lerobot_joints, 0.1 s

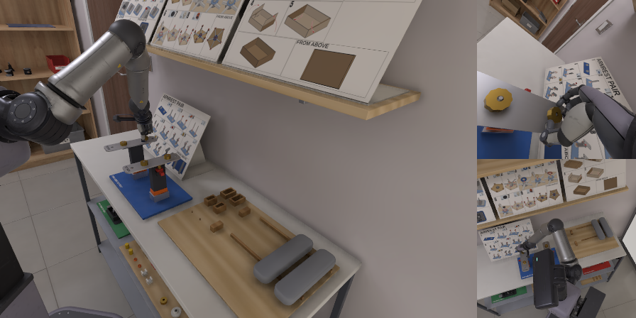R joints 139 30 7 113 31 9 -71, 513 -185 173, 0 1 -100, 96 27 0, 19, tips 14 17 91, 14 61 92, 5 36 62, -8 34 55. Torso joints 820. Base. Camera -466 -669 655, 88 9 -47, 13 -99 5
{"j1.pos": 138.7, "j2.pos": 30.0, "j3.pos": 6.8, "j4.pos": 113.0, "j5.pos": 31.5, "j6.pos": 8.7, "j7.pos": -70.9, "grip.pos": 23, "thumb_x.pos": 13.6, "thumb_y.pos": 17.4, "thumb_z.pos": 90.7, "index_x.pos": 13.7, "index_y.pos": 60.9, "index_z.pos": 91.7, "middle_x.pos": 5.3, "middle_y.pos": 36.4, "middle_z.pos": 61.8, "ring_x.pos": -8.2, "ring_y.pos": 33.9, "ring_z.pos": 55.2, "t1.pos": 820.0, "forward.pos": 0.0, "left.pos": 0.0, "turn_left.pos": 0.0}

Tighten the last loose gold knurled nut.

{"j1.pos": 133.2, "j2.pos": 36.4, "j3.pos": 9.4, "j4.pos": 98.6, "j5.pos": 12.6, "j6.pos": -23.7, "j7.pos": -90.4, "grip.pos": 23, "thumb_x.pos": 13.8, "thumb_y.pos": 17.1, "thumb_z.pos": 91.3, "index_x.pos": 13.7, "index_y.pos": 61.0, "index_z.pos": 91.8, "middle_x.pos": 5.3, "middle_y.pos": 36.4, "middle_z.pos": 61.9, "ring_x.pos": -8.2, "ring_y.pos": 33.6, "ring_z.pos": 54.9, "t1.pos": 819.5, "forward.pos": -0.1, "left.pos": -0.1, "turn_left.pos": 0.0}
